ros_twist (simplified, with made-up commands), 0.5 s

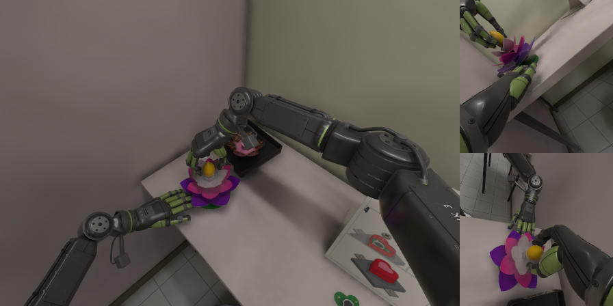R 478 114 909, 0 -1 -100, -34 94 -1, 43, tips 15 17 124, 24 75 125, 6 75 125, -10 40 66, -21 39 59. L 375 219 746, 22 -26 -94, -62 71 -34, 30, tips 55 -104 74, 27 -143 97, 4 -153 102, -18 -145 98, -40 -123 85. Base. Head 7 49. Camera 99 10 1417, 66 8 -75, 12 -99 0

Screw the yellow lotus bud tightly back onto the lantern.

right_twist: {linear: {x: -0.001, y: 0.002, z: 0.001}, angular: {x: 0.00, y: 0.01, z: 0.64}}
right_gripper: {position: 0.027}
right_thumb: {thumb_x: 0.000, thumb_y: 0.018, thumb_z: 0.002}
right_index: {index_x: 0.000, index_y: -0.016, index_z: 0.000}
right_middle: {middle_x: 0.000, middle_y: -0.016, middle_z: 0.000}
right_ring: {ring_x: 0.000, ring_y: 0.000, ring_z: 0.000}
right_little: {little_x: 0.000, little_y: 0.000, little_z: 0.000}
left_twist: {linear: {x: 0.001, y: 0.001, z: -0.001}, angular: {x: 0.00, y: 0.00, z: 0.00}}
left_gripper: {position: 0.014}
left_thumb: {thumb_x: 0.000, thumb_y: 0.000, thumb_z: 0.000}
left_index: {index_x: 0.000, index_y: 0.000, index_z: 0.000}
left_middle: {middle_x: 0.000, middle_y: 0.000, middle_z: 0.000}
left_ring: {ring_x: 0.000, ring_y: 0.000, ring_z: 0.000}
left_little: {little_x: 0.000, little_y: 0.000, little_z: 0.000}
cmd_vel: {linear: {x: 0.000, y: 0.000}, angular: {z: 0.000}}
head: {pan: 0.00, tilt: 0.00}
